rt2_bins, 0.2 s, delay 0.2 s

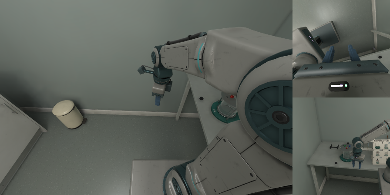R 381 92 302, 1 0 -100, 95 -30 1, 42. Base. Camera 0 151 734, 67 0 -74, 1 -100 0

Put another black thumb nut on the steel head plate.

0 128 128 128 128 128 128 157 128 128 124
